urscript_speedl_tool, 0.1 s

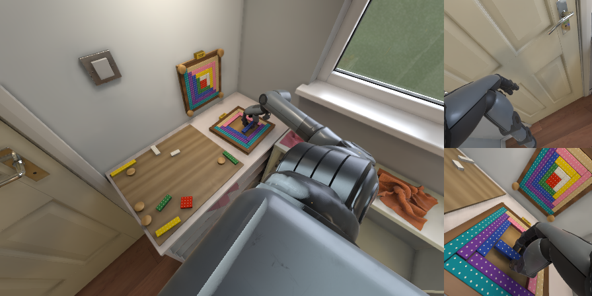R 143 594 637, -1 100 0, -79 -1 61, 17, tips 17 31 124, 25 65 125, 6 64 125, -14 43 57. L -643 403 -155, 0 100 0, 77 0 -64, 96, tips 17 13 122, 29 -106 123, 6 -107 125, -18 -107 121. Base. Head -50 51. Camera 639, 0 78 63, 100 0 0

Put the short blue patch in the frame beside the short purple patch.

speedl(in_tool([-0.002, -0.002, 0.019, 0.00, 0.00, 0.00]), a=5) # right
rq_move(249) # right
set_thumb([0.000, 0.000, 0.000]) # right
set_index([0.000, 0.000, 0.000]) # right
set_middle([0.000, 0.000, 0.000]) # right
set_ring([0.000, 0.000, 0.000]) # right
speedl(in_tool([0.000, 0.000, 0.000, 0.00, 0.00, 0.00]), a=5) # left
rq_move(0) # left
set_thumb([0.000, 0.000, 0.000]) # left
set_index([0.000, 0.000, 0.000]) # left
set_middle([0.000, 0.000, 0.000]) # left
set_ring([0.000, 0.000, 0.000]) # left
set_base([0.000, 0.000, 0.00])
set_head([0.00, 0.00])
